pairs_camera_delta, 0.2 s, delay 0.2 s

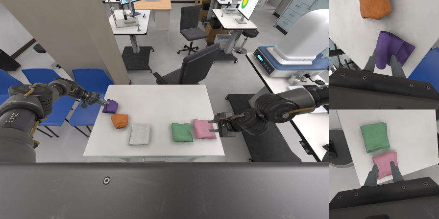R 251 91 591, -31 21 93, 0 -97 23, 34. L -442 -44 825, 59 33 74, -81 32 50, 37. Base. Camera 1541, 0 -53 -85

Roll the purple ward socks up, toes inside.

R: position x=+0 y=+0 z=+0 | L: position x=-17 y=-10 z=-22 rotation rx=+0.0 ry=+0.1 rz=+0.0 grip=+5 | base forward=+0 left=+0 turn_left=+0.0
